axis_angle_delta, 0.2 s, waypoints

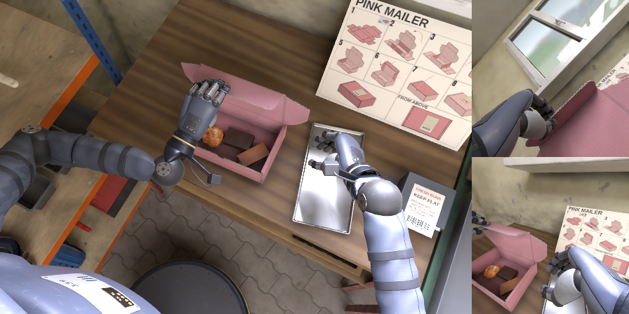R 564 -202 198, -2 57 -82, 99 14 7, 28, tips 15 25 124, 21 68 125, 4 69 125, -13 70 122, -28 72 109. L 594 47 246, 93 4 -37, -38 16 -91, 0, tips 16 -44 123, 21 -58 126, 4 -55 125, -14 -52 123, -27 -51 109. Base. Camera 219 -228 981, 31 22 -93, 46 -89 -6

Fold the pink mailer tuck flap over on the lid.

right position: 0.1 0.0 0.0; rotation: -0.08 0.99 0.07 0.1; gripper: 2.9; thumb: 0.0 0.0 0.0; index: 0.0 0.0 0.0; middle: 0.0 0.0 0.1; ring: 0.0 0.0 0.0; little: 0.0 0.1 0.0
left position: 0.0 0.0 -2.5; rotation: 0.04 -1.00 -0.02 15.3; thumb: 0.2 -1.7 -0.7; index: -0.1 1.4 -0.5; middle: 0.0 0.8 -0.3; ring: 0.1 0.5 -0.2
base: 0.0 0.0 0.0
